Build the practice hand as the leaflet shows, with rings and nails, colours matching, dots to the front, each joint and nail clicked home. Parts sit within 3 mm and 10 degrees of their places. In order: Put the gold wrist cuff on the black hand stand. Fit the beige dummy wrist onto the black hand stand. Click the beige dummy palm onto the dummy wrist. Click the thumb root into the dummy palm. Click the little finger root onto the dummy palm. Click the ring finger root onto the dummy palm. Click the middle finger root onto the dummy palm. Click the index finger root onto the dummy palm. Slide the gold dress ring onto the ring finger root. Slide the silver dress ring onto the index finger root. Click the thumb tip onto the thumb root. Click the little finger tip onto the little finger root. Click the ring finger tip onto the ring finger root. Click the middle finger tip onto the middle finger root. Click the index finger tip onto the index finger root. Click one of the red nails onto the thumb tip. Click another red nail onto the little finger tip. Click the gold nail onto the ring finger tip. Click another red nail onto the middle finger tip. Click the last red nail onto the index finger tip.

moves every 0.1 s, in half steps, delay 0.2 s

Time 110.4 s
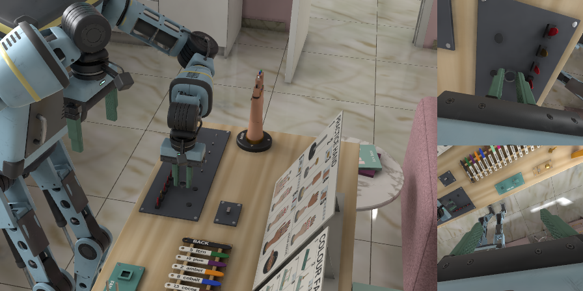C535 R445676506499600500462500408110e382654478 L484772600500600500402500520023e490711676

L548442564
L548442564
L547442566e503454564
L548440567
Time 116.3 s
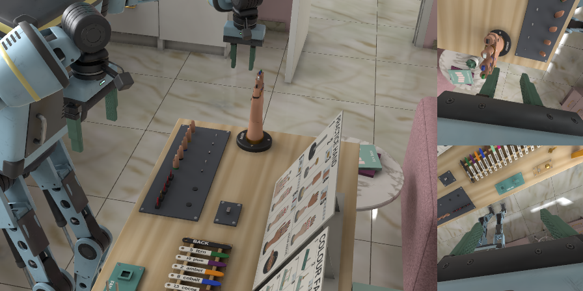C535 R445676506499600500462500408110e382654478 L517723666500600500402500520035e475680731

L418556482
L421558482
L422560483e491510508
L435562485499498501500e496514501
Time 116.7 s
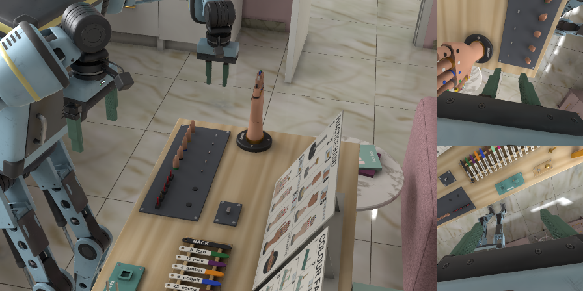C535 R445676506499600500462500408110e382654478 L499735662500600500402500520035e472683734

L449568488e499520499
L463574491
L475574494
L486566497
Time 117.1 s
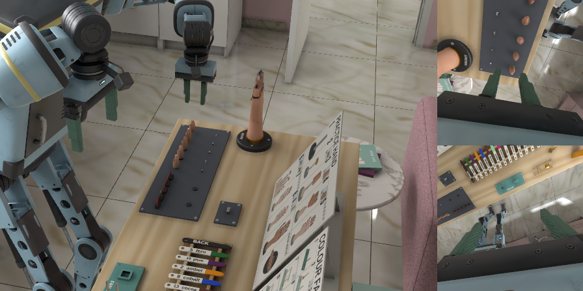C535 R445676506499600500462500408110e382655478 L486750659500600500402500519035e471687734

L496554499
L500528500
hold
L500500500
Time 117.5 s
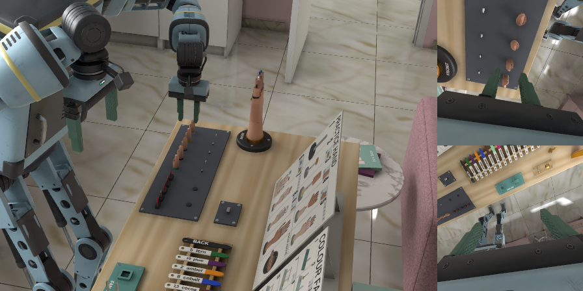C535 R445676506499600500462500408110e382655478 L484763659500600500402500519035e472691733

hold
L500504500
L501520501
L501538501
L500550500
